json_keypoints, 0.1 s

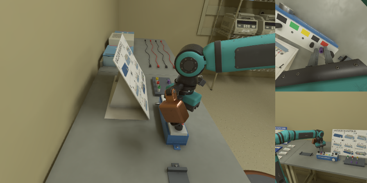R 467 -303 81, 0 0 -100, -53 85 0, 19. Base. Camera 745 104 468, -24 -82 -52, -97 25 6
{"arm": {"points": [467.2, -303.0, 201.0, 477.5, -319.5, 81.0, 456.7, -286.0, 81.1]}, "base": [0.0, 0.0, 0.000]}

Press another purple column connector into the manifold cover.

{"arm": {"points": [466.4, -304.9, 233.6, 476.9, -321.8, 113.7, 456.1, -288.3, 113.6]}, "base": [0.0, -0.1, 0.000]}
